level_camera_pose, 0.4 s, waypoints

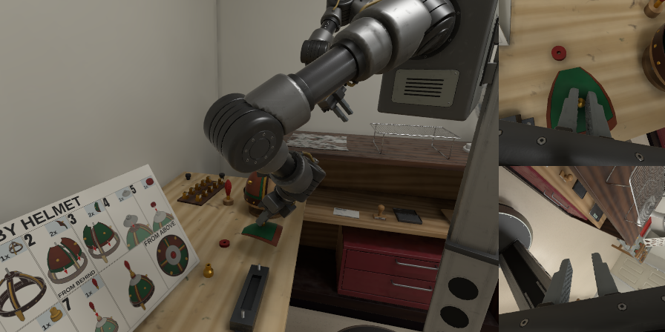R 371 183 1128, 69 71 8, 56 -61 56, 29. L 44 426 759, -43 83 36, 64 0 77, 12. Base. Camera 524, 0 33 94, 100 -1 0
R593546532569571508556439556029 L511607440457583536564500577012 B500500500

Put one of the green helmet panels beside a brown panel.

L506579458464560571586491551000
